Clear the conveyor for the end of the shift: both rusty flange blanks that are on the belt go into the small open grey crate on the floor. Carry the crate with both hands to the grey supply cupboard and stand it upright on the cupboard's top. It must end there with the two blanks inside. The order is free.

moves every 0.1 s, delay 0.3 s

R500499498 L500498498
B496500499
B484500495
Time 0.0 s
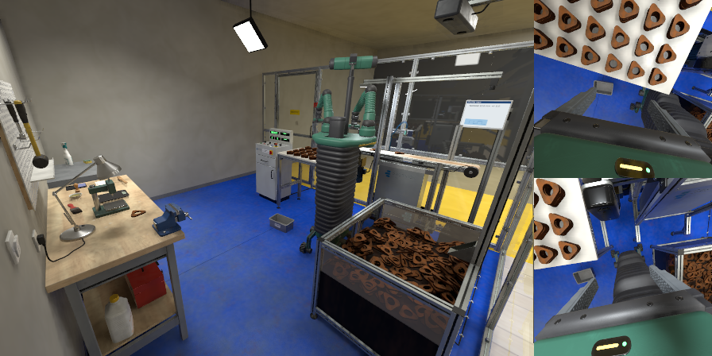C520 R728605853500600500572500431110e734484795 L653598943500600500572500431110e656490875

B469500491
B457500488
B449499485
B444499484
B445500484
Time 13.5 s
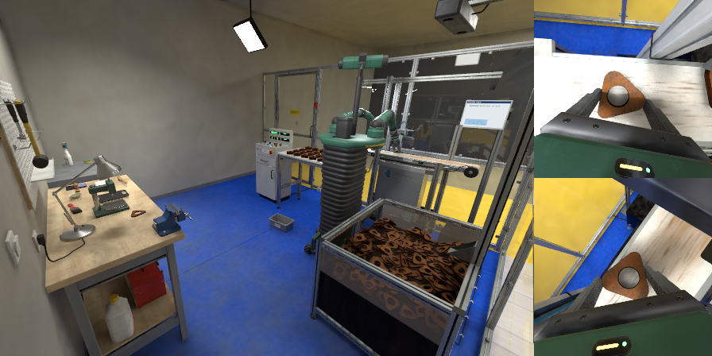C520 R858641861533594502502502400091e790537807 L816642890514599509554500416091e742536857

R487490504499482503500 L471492498497507505500
R487490503499483502500 L471494497498507504500
R487489502499483502500 L471493494499506503500
R486489497499482502500e508496489 L471493491499504503500
R483489492499483501500 L473492488499504502500
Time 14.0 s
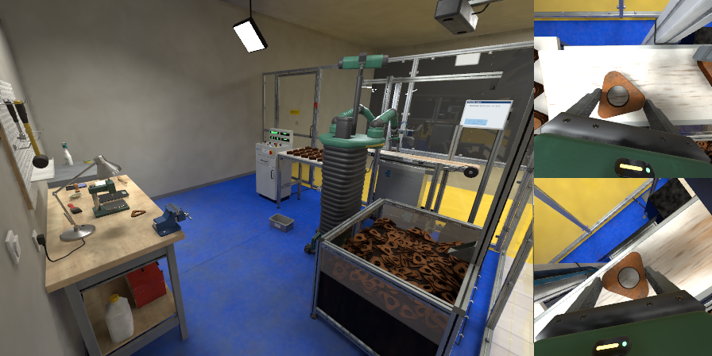C520 R852637865521597511534503406091e793534802 L806637889510599505546500411091e737527859

R481490483500486500500 L474492487499504501500
R478492474500489499500 L474492487500503501500
R478494468500494498500 L474493486500502501500
R480496465500499497500 L475493485500502500500
R482498465501503497500 L476493485500503500500
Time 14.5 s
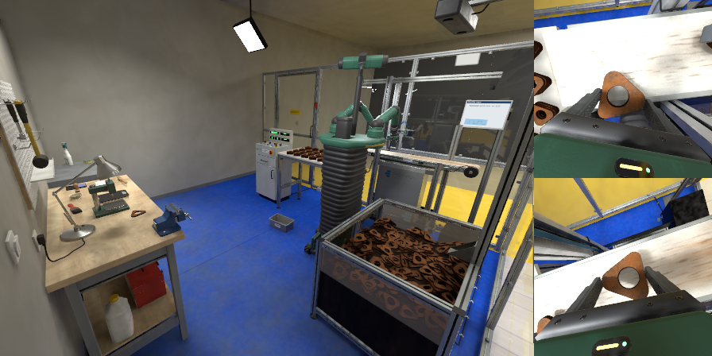C520 R844633863515598515561503421091e795526795 L792635885506600503537500407091e731517859

R483498466501504497500 L476493485500503500500
R482498467500503497500 L476493485500502499500
R480498467500501497500 L476493485500502499500
R477498468500499497500 L476493486500503499500
R474498469499497498500 L476494486
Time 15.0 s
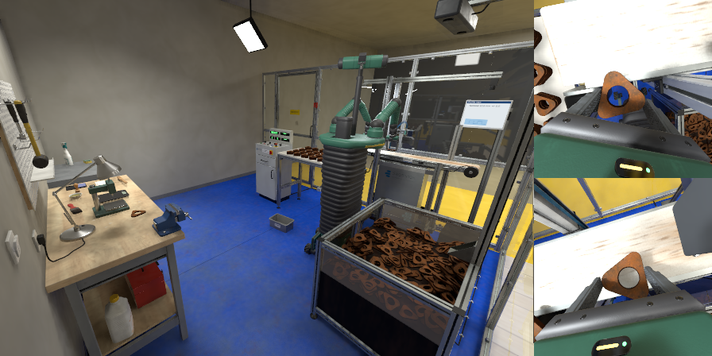C520 R835633847520596518564501423091e789510788 L781633878506600503533501406091e725507856

R467497470498492500500 L475495486501502499500
R461496471497487501500 L475495487501503499500
R461495477496484502500 L476495487501504498500
R463495483496483503500 L476496488500504497500
R465496487496482504500 L478498490500503497500
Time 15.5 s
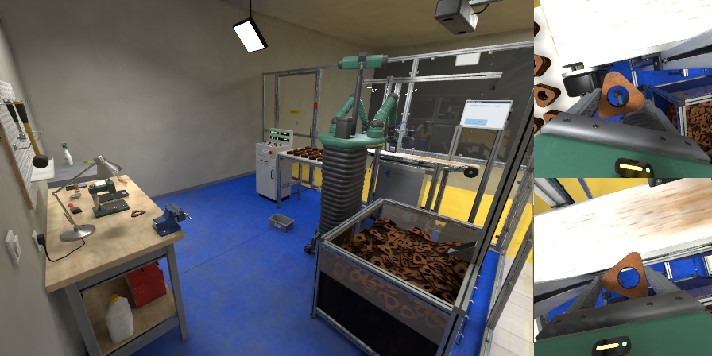C520 R824633830524595518565498424091e779500786 L769631871509600503529500404091e718499852

R467496489497482504500 L481499491501503498500
R469495490497483503500 L484498493501502498500
R472495491497485503500 L487497494500502498500
R477496493498488502500 L490498495
R484497495498492501500 L493498497501501499500
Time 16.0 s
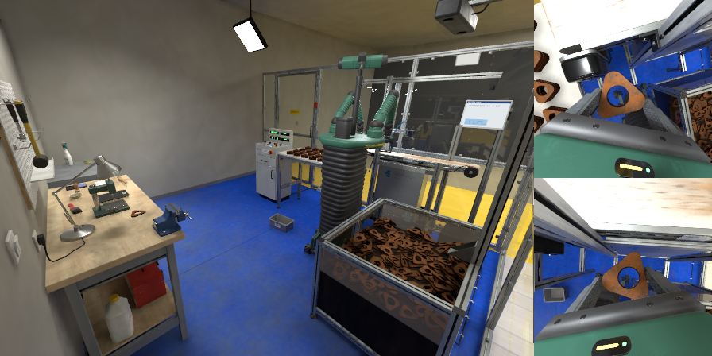C520 R803631820512598518587498451091e777494777 L756630865514599504522500402091e712493850

R492498497499496501500
hold
R499498499
hold
hold
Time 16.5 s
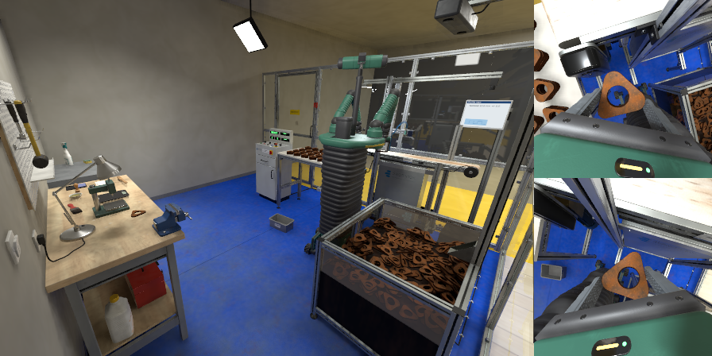C520 R793630817506598516595500468091e777493773 L752630863517598504520501402091e710492849

B497502500
L498498499500500499500 B492506501
B487510502
B481514503
B476518503
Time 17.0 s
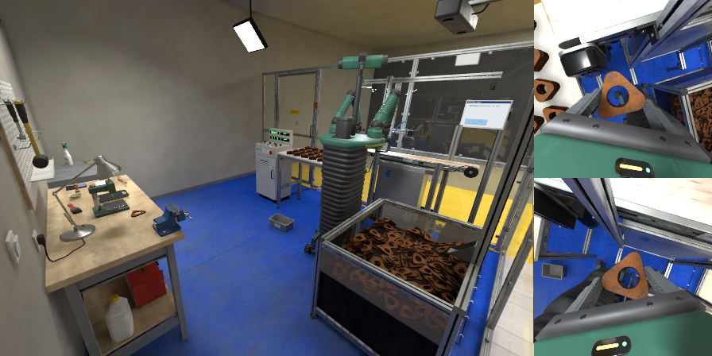C520 R793631816505599516595500468091e777493773 L752631863516599504520501402091e709492849

B471522504
B466525505
R496497500500500499500 B461528505
B457531505
B454533506
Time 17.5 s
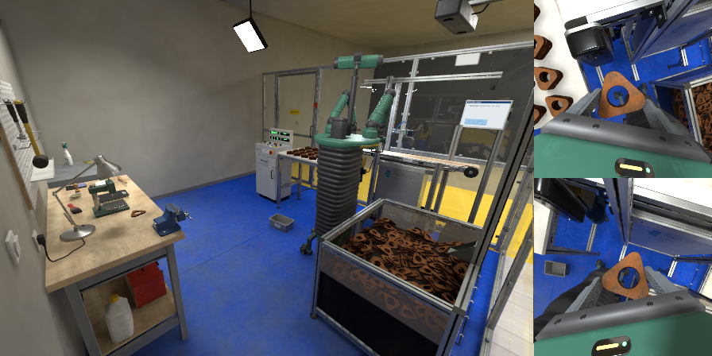C520 R778631816505598517595501469091e762492773 L737631862517598504521501402091e693492849

R497497499 B451535507
B448538507
B446540507
L497497500 B444540507
B443541508
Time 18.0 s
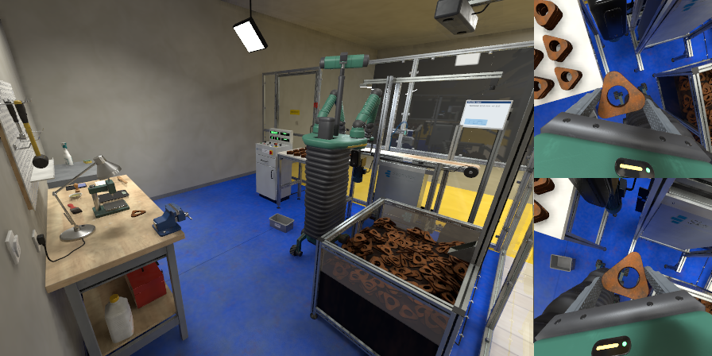C520 R747631815505598517596500471091e732492772 L705631860517598505523501403091e662492845

B443541508
B444541507
B444541507
B445540508
B447538507
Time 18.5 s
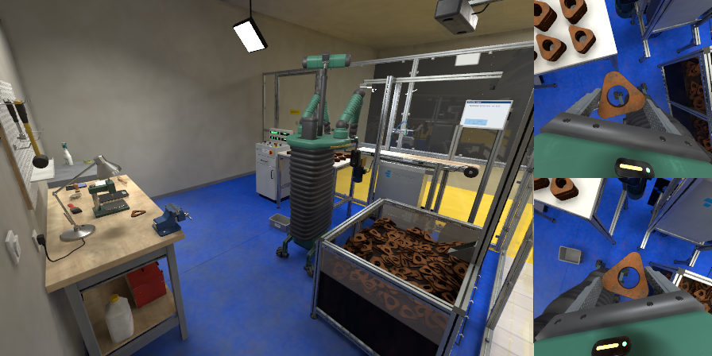C520 R707630813505598517597500474091e694493769 L664631856517598505526500403091e622492840

B449537507
B452535507
B456533506
B459530505
B463526505
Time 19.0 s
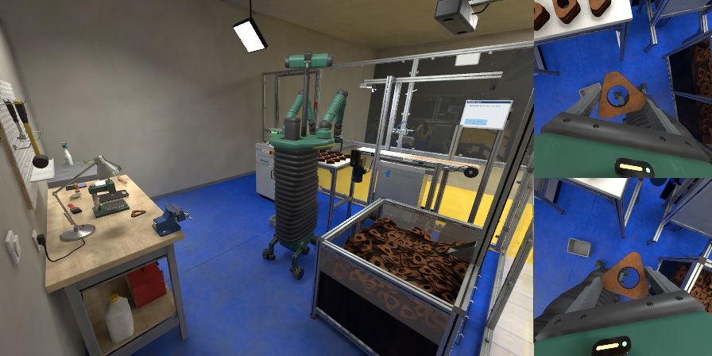C520 R669630810504598517597500477091e657493765 L624631852517598505529500404091e583492835

B468523504
B473520503
B478516503
B484512503
B489508502
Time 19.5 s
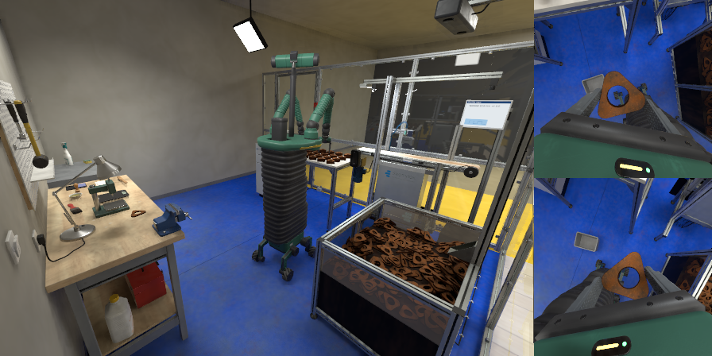C520 R641630807504598517598499479091e630493762 L595631848517598506531500405091e555492830

B494504501
B499504500
B502510500
B504519500
B506529500
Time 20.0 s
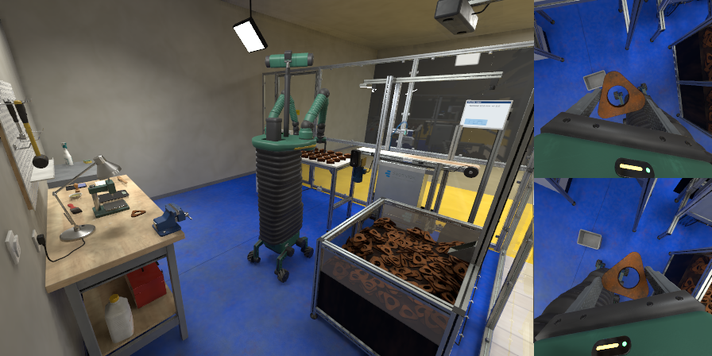C520 R630630805504598517598500480091e620493760 L584631846517598506532500405091e544492828

B507539500
B508547500
B509552501
B510557501
B510561501
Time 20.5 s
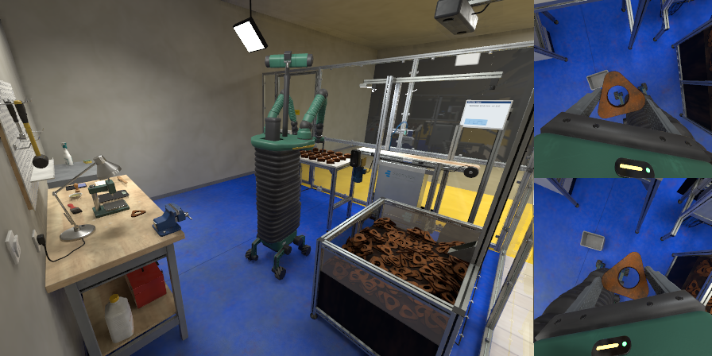C520 R625631814503598518598501480091e612492771 L579630855516599507531501405091e536492839

B511564501
B511565501
B511564501
B511562501
B510559501
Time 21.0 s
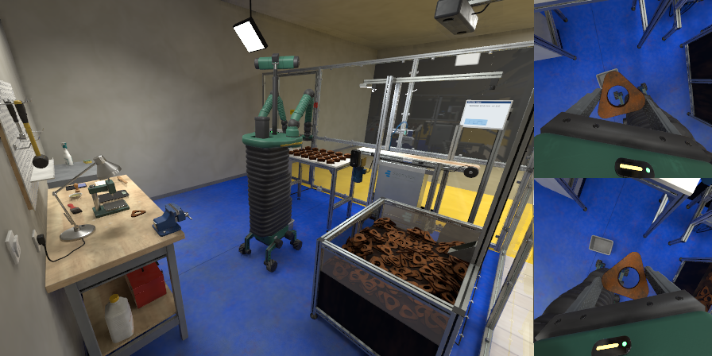C520 R602630842504598517598500480091e591492797 L556631883517598506532500405091e515492864

B509555500
B508548500
B507541501
B506532501
B504523500
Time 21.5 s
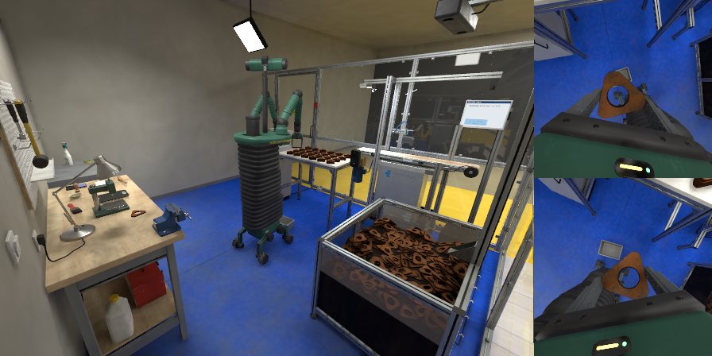C520 R582631867504599517598500480091e570493823 L536631907517598506532500405091e494492891

B502514500
hold
hold
hold
hold
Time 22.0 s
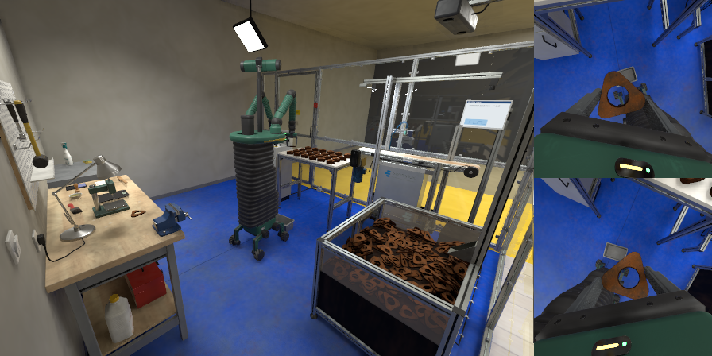C520 R569631882504599517598499480091e560493836 L523631923517598506532500405091e484492903

hold
hold
hold
hold
hold
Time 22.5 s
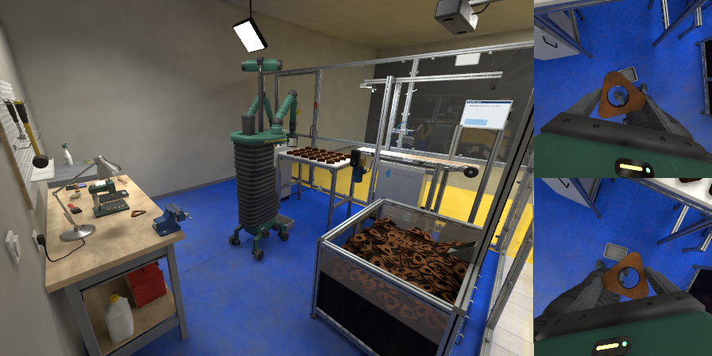C520 R571631881503598517598500480091e560493836 L525630921516598506532501405091e483492903

hold
hold
R499499499 L499499499
R499501499e501504499 L499501499e500504501
R499505499e501508498 L499505499e499508500
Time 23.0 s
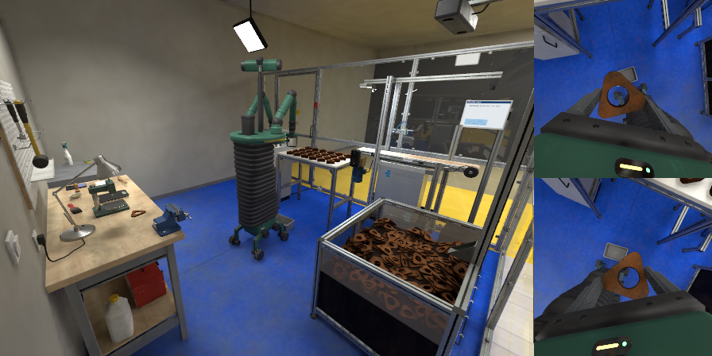C520 R570630882504598517598500480091e560493837 L524631922517598506532500405091e483492903

R498508499e500512498 L498508499e499511500
R498512499e500515499 L498512499e499514500
R499515499e500518499 L499515499e499518500
R499519499e501521500 L499518499e500521500
R499521499e501523503 L499521499e502522501
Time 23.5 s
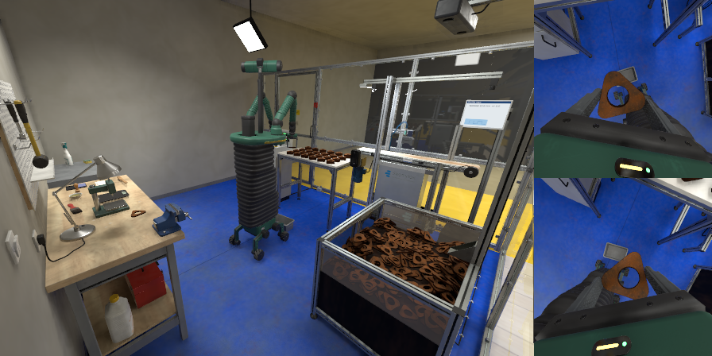C520 R570634881503598517598500480091e560496836 L524634922516598506532500405091e483495904

R498524499e501524506 L499524499e505524503
R499521499e500522504 L499521499e503522502
R499518499e500520500 L498518499e500520500
R498516499e500520498 L498516499e499519499
R498517498e500520499 L498517499e499520500
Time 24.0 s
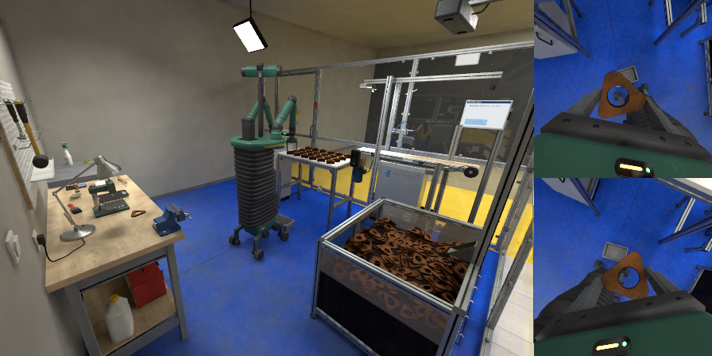C520 R570646881503598517598500480091e560507838 L524646922516598506532500405091e484507904

R498518498e501521500 L499518499e500521501
R499517499e501520499 L499517499e499520500
R499518500e501521500 L499517499e500520500
R499518499e501520500 L499517499e500520500
R499517499e500520499 L499517499e500520500
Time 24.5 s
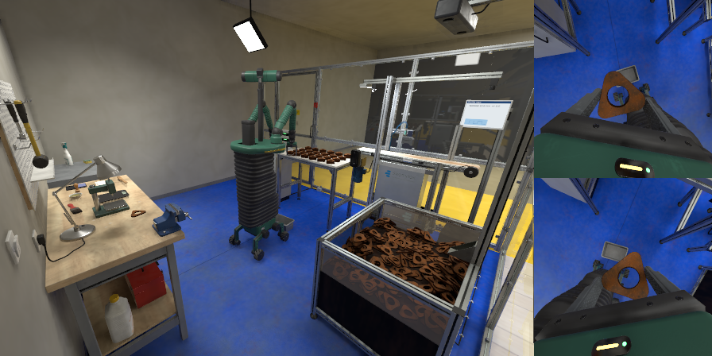C520 R570657881504598517598500480091e560518838 L524657922517598506532500405091e485518904

R499518499e500520500 L499518499e500521500
R498518499e500521500 L499518499e500521500
R498517499e500520499 L499517499e499520500
R499517499e501520498 L499517499e499520500
R499519499e501521500 L498519499e500521501
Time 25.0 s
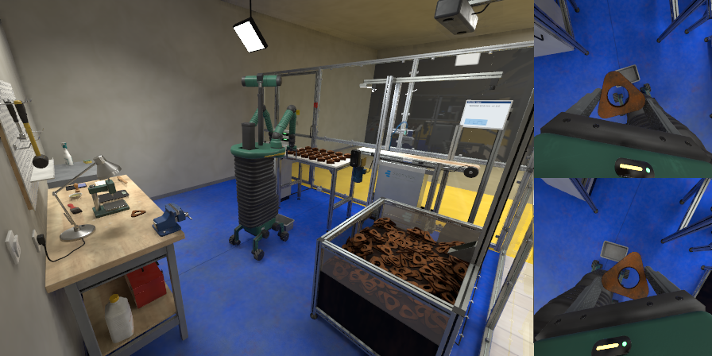C520 R570668881503598517598500481091e560529838 L524668922516598506532500405091e485529904

R499519499e501521500 L498519499e500521501
R499517499e500520499 L499517499e499520500
R499516499e500520498 L499516499e499519499
R498518499e501521500 L499518499e500521500
R498518499e501521500 L499518499e500521500
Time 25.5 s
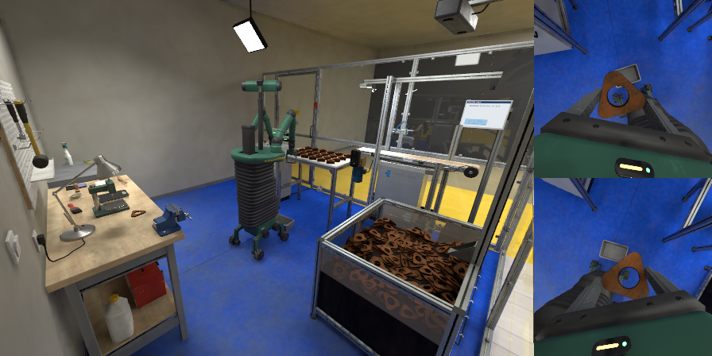C520 R570679881503598517598500480091e560540838 L524679922517598506532500405091e485540904

R499517499e500520499 L499517500e499520500
R499518499e500520500 L499517500e499520500
R499519499e501521501 L499519499e500521501
R499517499e501520499 L499517499e499520500
R499516499e500520498 L499516499e499519499
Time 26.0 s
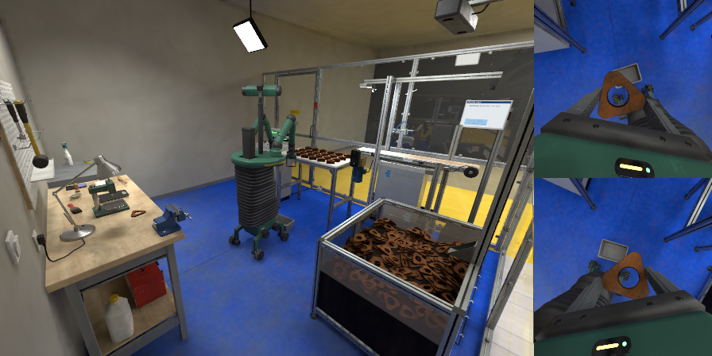C520 R570690881503598517598500480091e560551838 L524690922516598506532500405091e485551904

R499518499e500521500 L499518499e500521500
R499518499e501521500 L498519499e500521500
R499518500e501521499 L499518500e500520500
R499519499e501521500 L499518499e500520500
R499518499e500520499 L499517499e499520500
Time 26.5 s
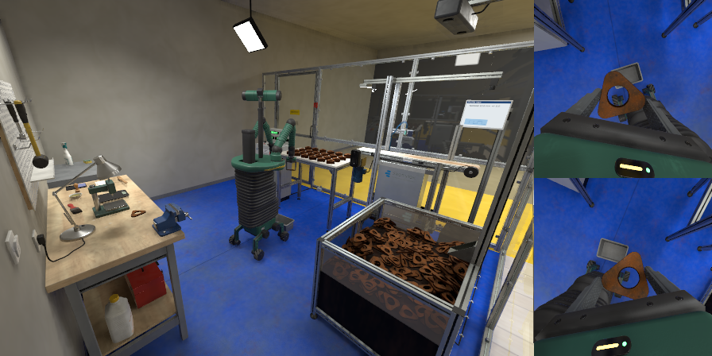C520 R570700881503598517598500480091e560562838 L524700922517598506532500405091e485562904

R499517499e500520499 L499517499e499520500
R499517499e500520499 L499517499e499520500
R499516499e500520498 L499516499e499520500
R499513500e500518495 L499514500e496518498
R499510499e500515494 L499510500e496515498
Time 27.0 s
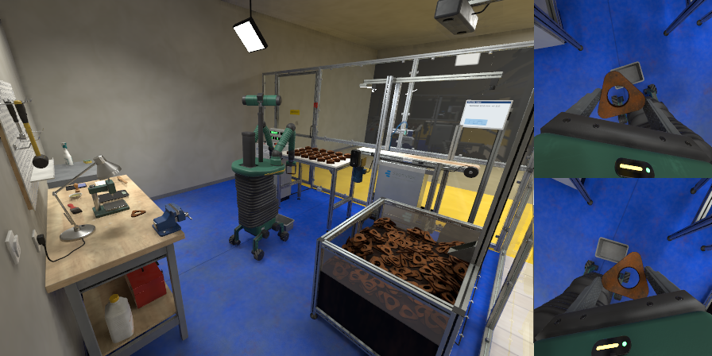C520 R570712881503598517598500481091e560573838 L524712922516598506532500405091e484573904

R499506499e501511498 L499506499e498511499
R499503499e501506500 L499502499e500506501
Le501503501
hold
hold
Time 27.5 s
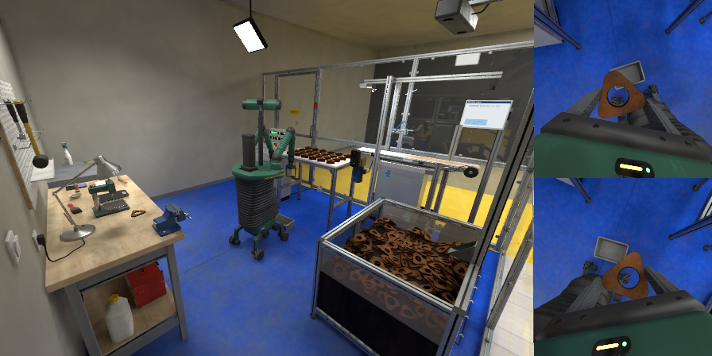C520 R570720881504598517598500480091e560582836 L524720922516598506532500405091e483581903

hold
hold
R499500500e500503499 L499501499e500503500
R499504500e500507499 L499504499e500507500
R499508499e500510499 L499507500e499510500
R499511499e500513499 L499510500e499513500
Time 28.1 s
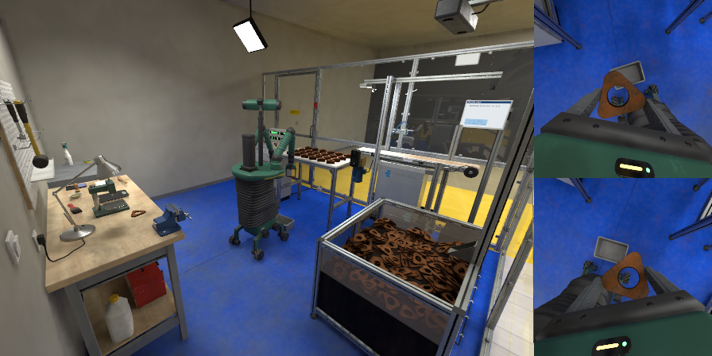C520 R570720881504598517598500480091e560582837 L524720922516598506532500405091e483582904

R498514499e500517499 L499514499e500517500
R499517499e501520499 L499518499e500520500
R499520499e501522501 L499521499e501522501
R499523500e501523505 L499523500e503524502
R499523500e500523506 L499523500e504523502
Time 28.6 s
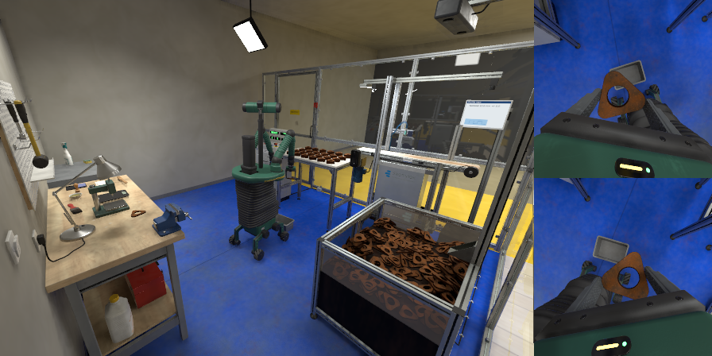C520 R570728881504598517598500480091e560589837 L524728922517598506532500405091e483588904

R499520499e500521502 L499520499e501521501
R499517499e500520499 L499517499e499520499
R499517499e500520498 L499516499e499520499
R499518499e500521499 L499518499e499520500
R499519499e500521500 L499519499e500521500
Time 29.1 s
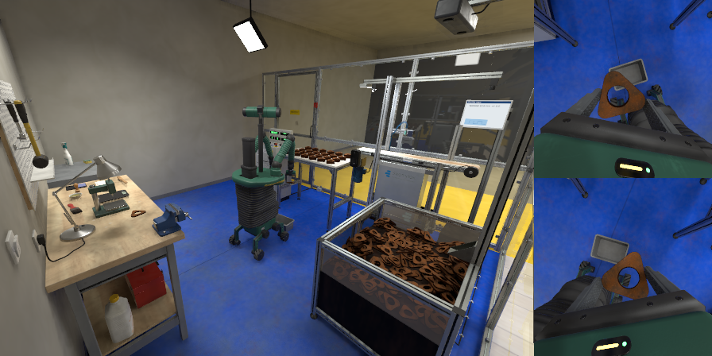C520 R570740881503598517598500480091e560601838 L524741922516598506532500405091e485600904

R499519499e500521500 L499519499e501521500
R499518499e501521499 L500518500e500520500
R499519499e501521500 L500518500e500521501
R500518500e500521500 L499518499e499520500
R500517500e500520499 L499517499e499520499
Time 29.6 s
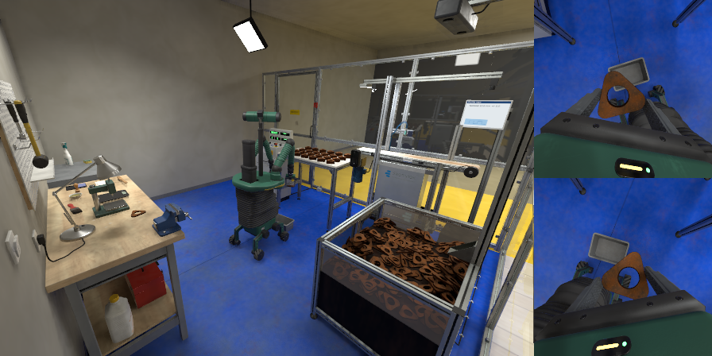C520 R570751881503598517598500480091e560612838 L524751922516598506532500405091e485611904

R499518499e500521500 L499518499e500521500
R499519499e500521500 L499518500e500521500
R499518500e500521499 L499518500e499521500
R499518500e500521499 L500519500e500521500
R499518499e500521499 L499519499e500521500
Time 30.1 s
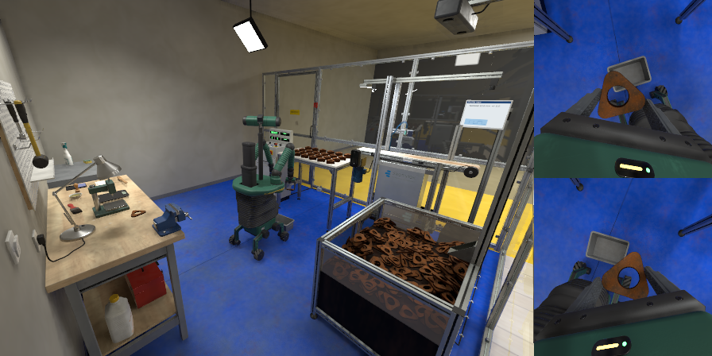C520 R570762881504598517598500480091e560623838 L524762922516598506532500405091e485623904

R499519499e501521500 L499519499e500521500
R500518499e501521500 L499518499e499520500
R500517499e500520499 L500517500e499520500
R499518500e500521500 L500517500e499520500
R499518500e500521499 L499517500e499520499
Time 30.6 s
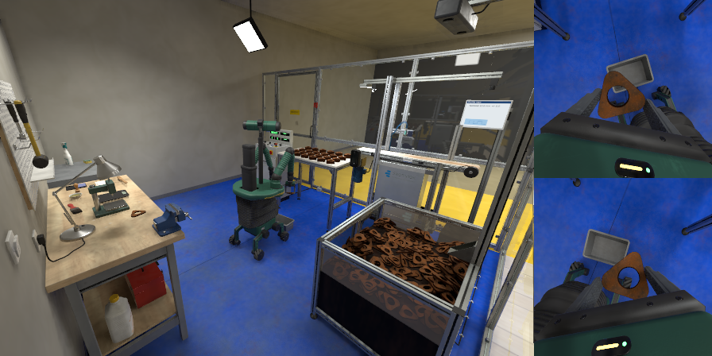C520 R570773881503598517598500480091e560635838 L524774922517598506532500405091e485634904

R499518499e500521499 L499518499e499520499
R499518499e500521499 L499518499e499521500
R499519499e500521500 L499520499e501522501
R500519500e501521500 L499519500e500521500
R500519500e501521500 L500518500e500521500
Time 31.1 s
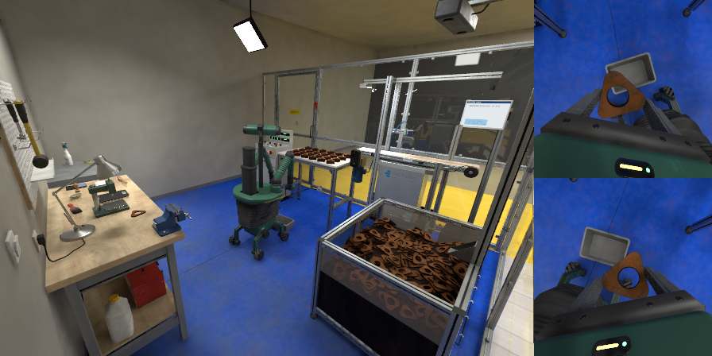C520 R570786881503598517598500480091e560646838 L524786922517598506532500405091e484645904

R499518500e500521499 L500517500e499520500
R499518499e500521499 L499518499e500521500
R499518499e500520499 L499518499e500520500
R499518499e500520500 L500518500e500520500
R500517500e500520499 L500517500e500520500
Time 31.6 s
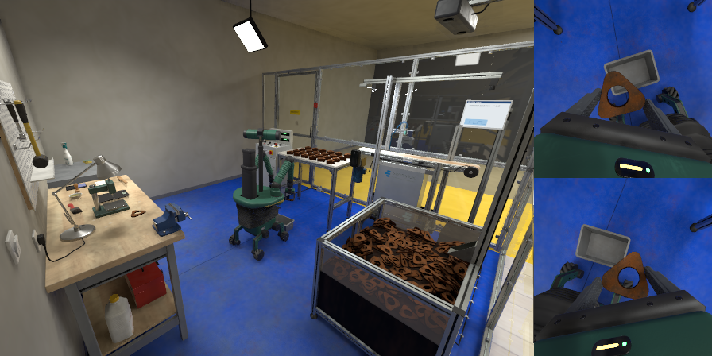C520 R570797881503598517598500480091e560657838 L524797922516598506532500405091e484657904

R500515500e500519497 L499515500e498519499
R499512500e500517494 L499512499e495517498
R499509499e499514494 L499509499e495514498
R500505499e500510498 L499505500e499510499
R500501500e501505501 L500501500e501505500
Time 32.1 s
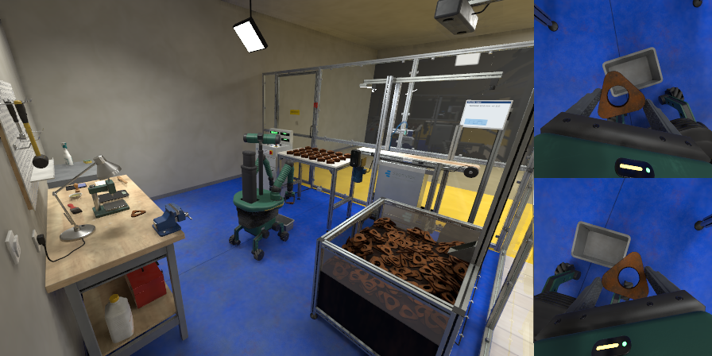C520 R570807881503598517598500480091e560668838 L524807922517598506532500405091e484668904

Re501502502 L500499500e501502500
hold
R499498499
hold
hold
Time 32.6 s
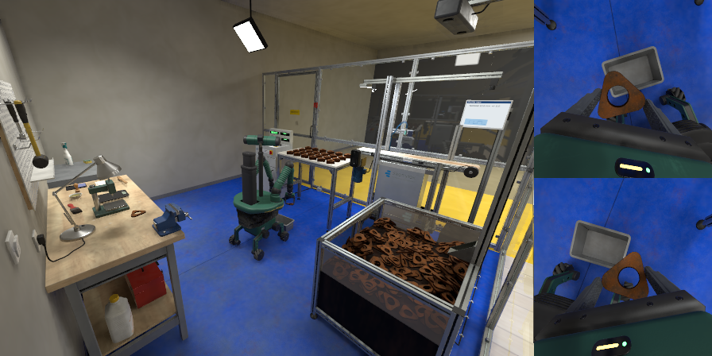C520 R570810881503598517598500480091e560672836 L524810922517598506532500405091e483672903

R499502502500499500500 L500502500500501500500
R498508505500497500500 L502508500500503500500
R496518509500494500500 L505518501500505500500
R494527514500491499500 L508527502500507499500
R493534518500489499500 L510534503500509499500
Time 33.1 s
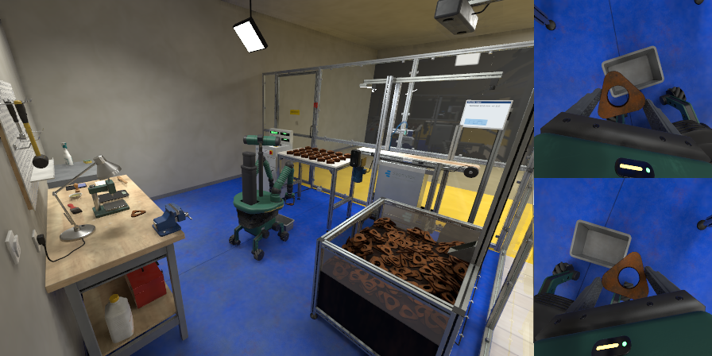C520 R570811881503598517598500481091e560673837 L524811922516598506532500405091e484672904

R492537520500488499500 L511538503501510500500
R491539520500487500500 L512540503501510500500
R491540520501487500500 L512540503501510499500
R492540520501487499500 L511539503500510499500
R492540520500487499500 L511539503500511500500
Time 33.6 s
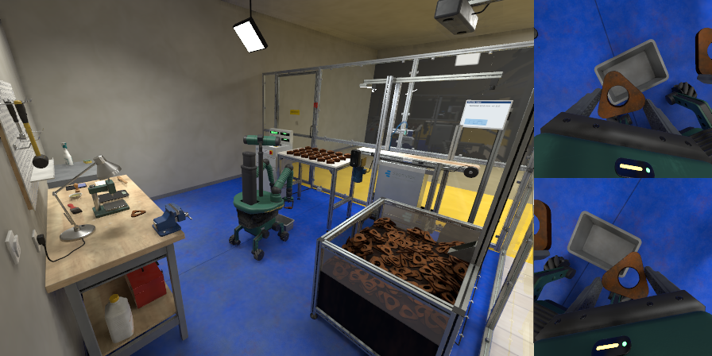C520 R566830891500599517600500500091e562685855 L529830923517599503516500401091e496685913

R492540521500487499500 L512540503501511500500
R492540521501487500500 L512540502501510499500
R492537519501488500500 L511537503500510499500
R493535518501489499500 L510534503500509500500
R494528515501491499500 L509527502501507499500
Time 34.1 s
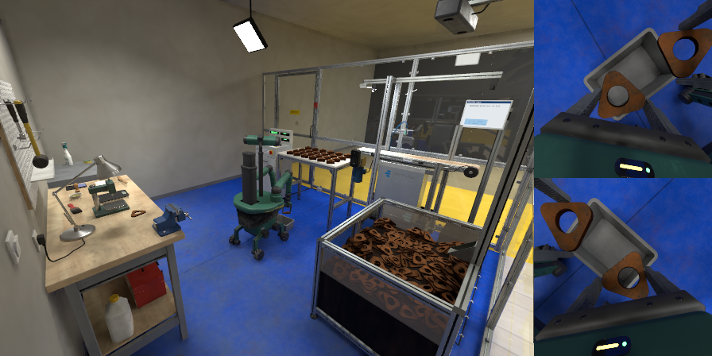C520 R563851901496599516597500522091e562707872 L535851925517599500498500400091e507707921

R495519511501493500500 L506519502501505499500
R498508506 L503509501
R499501503 L501502500500501500500
hold
hold
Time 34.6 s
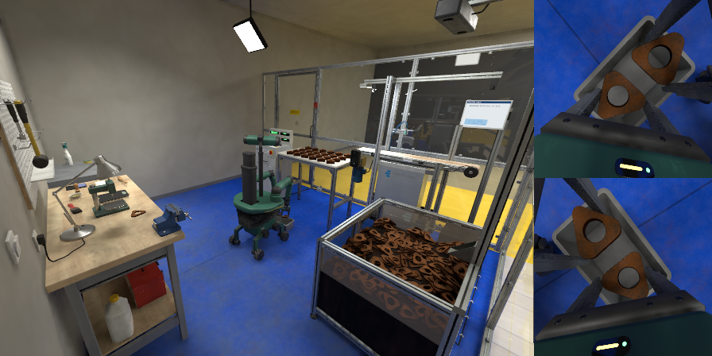C520 R559870910493599516591500541091e566727876 L540870926517598497483500401091e510726925

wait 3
R501497501 L500497501
hold
hold
R499499499 L500498500
R500504499500499500500 L500503500
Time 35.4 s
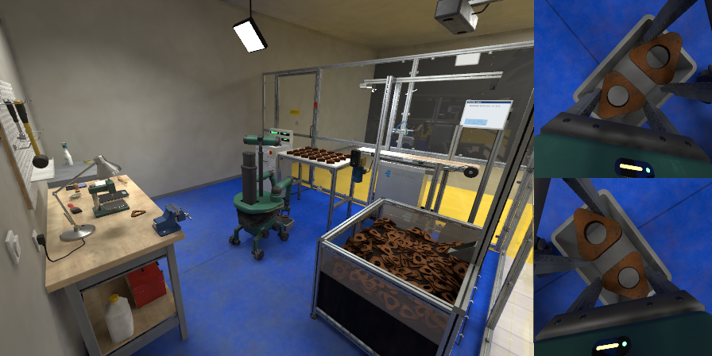C520 R559870910493598516591500541091e566728876 L540870926517598497482500402091e509727925

R500510499 L500510499
R500521499 L501521499
R500531499 L501530500501500499500
R500538499 L500538500
R500541500 L500541500
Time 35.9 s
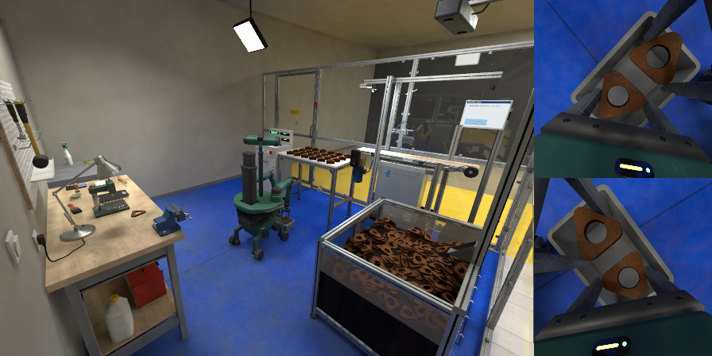C520 R559873910492598516591500542091e567731875 L540873926517598496482500402091e510730926

R500542500 L500542500
R500542500 L500541500
R500538500 L499537500
R500532500 L500532501
R501522501 L500522500
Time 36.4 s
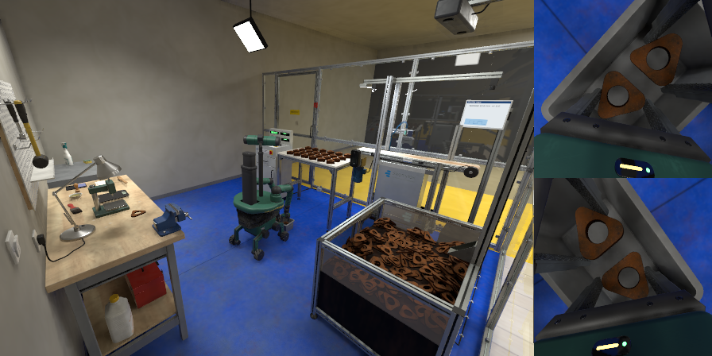C520 R559897910492599515591501542091e567753873 L541897926517598497482500402091e509752925

R501513500 L500512500
R501506500 L500505501
R500503499 L500502501
L500500500
hold
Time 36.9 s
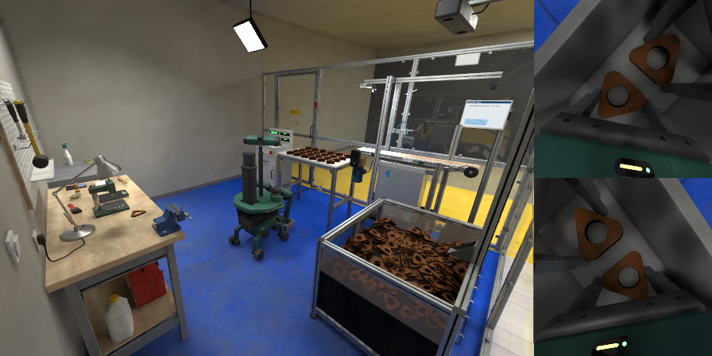C520 R559911910492598516591500541091e566773866 L541911926518598497482500402091e503769922

hold
hold
R499500500499499500511 L500498500500500500511
hold
hold
R501498500 L500499500
